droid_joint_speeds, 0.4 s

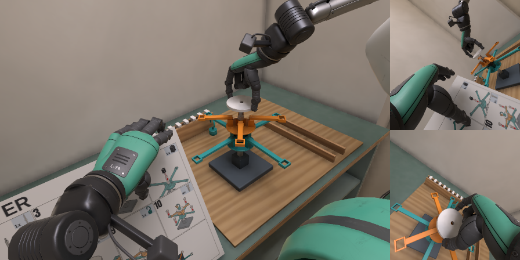R joints 148 34 -118 115 91 -63 80, 490 -40 248, 0 8 -100, 100 1 0, 48, tips 15 3 124, 15 88 125, 6 45 64, -10 42 58, -22 42 52. L joints 1 45 42 135 105 -68 -38, 405 251 267, 54 -39 -74, -34 70 -62, 96, tips 15 12 123, 21 -106 124, 4 -106 125, -13 -107 122, -28 -104 102. Torso joints 211. Base. Camera 75 360 565, 70 -43 -57, -57 -82 -9

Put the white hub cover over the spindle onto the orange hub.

[-0.05, 0.02, 0.04, 0.02, -0.05, -0.03, 0.03, 0.66, 0.000, 0.000, 0.000, 0.000, 0.000, 0.000, 0.000, 0.000, 0.000, 0.000, 0.000, 0.000, 0.000, 0.000, 0.000, 0.00, 0.00, 0.01, 0.00, 0.00, 0.00, 0.00, 0.00, 0.000, 0.000, 0.000, 0.000, 0.000, 0.000, 0.000, 0.000, 0.000, 0.000, 0.000, 0.000, 0.000, 0.000, 0.000, -0.001, 0.000, 0.000, 0.000]
